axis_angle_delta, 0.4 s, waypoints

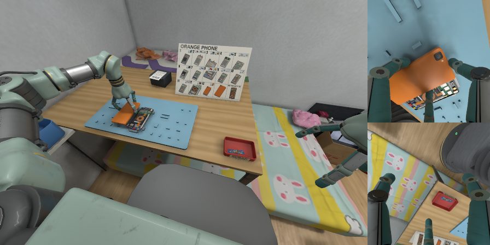R 334 -307 198, 0 0 -100, 0 100 0, 142, tips 0 -82 147, 71 41 147, -71 41 147. L 518 441 51, 5 0 -100, 100 1 5, 88, tips 0 53 147, 45 -24 146, -45 -25 147. Base. Camera 101 21 501, 64 17 -75, 26 -97 0

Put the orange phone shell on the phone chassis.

right position: 0.0 0.0 0.0
left position: -0.3 -7.8 -0.3; rotation: -0.94 0.33 -0.09 0.3; gripper: 7.3; thumb: 0.0 -1.3 -0.1; index: -2.2 1.0 -0.4; middle: 2.3 0.9 -0.4
base: 0.0 0.0 0.0
